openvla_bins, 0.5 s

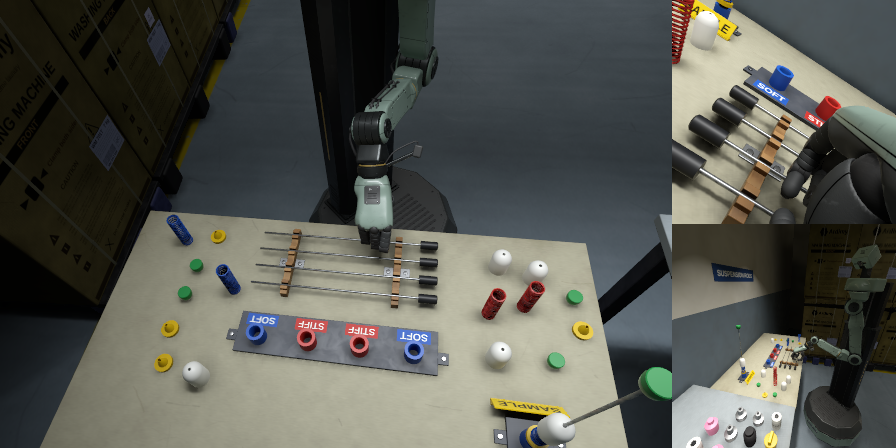R 116 37 995, 17 62 76, -14 78 -60, 3, tips 22 40 129, 24 72 130, 8 52 90, -14 48 80. Base. Camera 888, -8 -56 -83

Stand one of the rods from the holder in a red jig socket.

130 137 140 128 128 128 7 128 128 128 128 128 128 128 128 128 128 128 128 128 128 128
